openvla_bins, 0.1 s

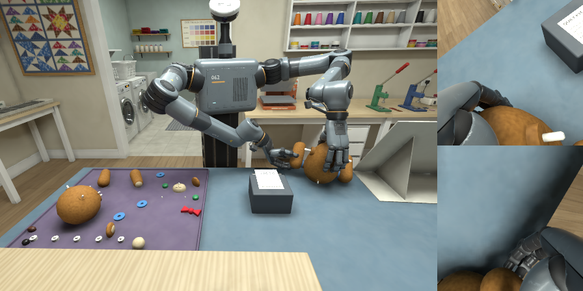R 296 61 845, 94 23 -25, 4 66 75, 44, tips 15 16 123, 26 76 125, 6 76 124, -14 43 56. L 371 38 752, -1 67 74, -4 -74 67, 95, tips 7 8 122, 29 -101 125, 6 -106 124, -17 -101 120. Base. Camera 469, -2 -91 -42

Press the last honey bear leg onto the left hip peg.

124 127 129 128 128 128 76 128 128 128 128 128 128 128 128 128 128 128 128 128 128 128 128 128 128 212 128 128 128 128 128 128 128 128 128 128 128 128 128 128 128
